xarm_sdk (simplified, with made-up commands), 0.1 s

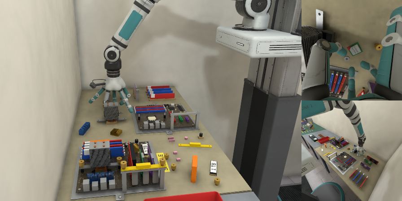R 655 -73 834, 0 0 -100, -61 -79 0, 47, tips 0 -32 133, 113 -37 129, 18 25 133, -18 25 133, -113 -37 129. Base. Camera 706 1086 1332, -18 -91 -38, -98 18 1
arm.set_servo_cartesian([654.7, -72.7, 834.1, 180.0, 0.2, -37.8])
arm.set_gripper_position(252)
arm.move_thumb(0.0, -31.6, 132.5)
arm.move_index(113.0, -37.0, 128.9)
arm.move_middle(18.3, 25.4, 132.8)
arm.move_ring(-18.4, 25.3, 132.8)
arm.move_little(-113.0, -37.0, 128.9)
base.move(0.0, 0.0, 0.0)

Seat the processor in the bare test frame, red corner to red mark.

arm.set_servo_cartesian([654.5, -72.8, 829.4, 180.1, 0.1, -37.6])
arm.move_thumb(0.0, -31.2, 132.7)
arm.move_index(113.7, -36.4, 128.2)
arm.move_middle(18.6, 25.6, 133.0)
arm.move_ring(-18.6, 25.5, 133.0)
arm.move_little(-113.7, -36.4, 128.2)
